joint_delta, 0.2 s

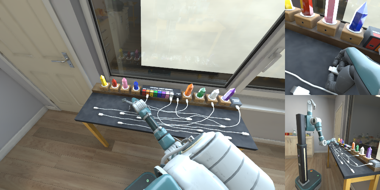R joints 5 13 0 93 2 -55 55, 576 -244 1, 30 33 -90, 74 -68 0, 12, tips 17 28 107, 17 66 108, 6 44 74, -10 40 66, -21 39 60. Torso joints 773. Base. Head -35 48. Camera 117 -49 692, 55 -38 -75, -57 -82 0

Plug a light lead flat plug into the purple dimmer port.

R500499500490499510500501t500499500m500500499r500500500l499500500 B500500500
